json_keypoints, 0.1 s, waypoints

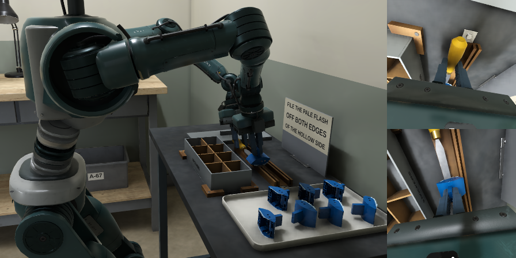R 512 -16 62, 20 5 -98, 98 -3 20, 7. L 519 117 34, 5 -38 -92, 100 -2 6, 18. Base. Camera 42 -955 451, 27 92 -30, 96 -28 1
{"right": {"points": [487.4, -22.2, 179.5, 498.7, -16.0, 59.4, 525.0, -16.9, 64.9]}, "left": {"points": [512.8, 162.5, 144.9, 537.6, 116.8, 35.0, 499.5, 117.7, 32.7]}, "base": [0.0, 0.0, 0.000]}

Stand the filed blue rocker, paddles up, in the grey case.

{"right": {"points": [496.5, 21.4, 175.6, 515.6, 29.0, 57.0, 535.0, 28.7, 61.8]}, "left": {"points": [512.9, 162.6, 140.3, 528.4, 118.0, 29.5, 508.4, 118.4, 28.4]}, "base": [-0.6, 0.1, 0.000]}
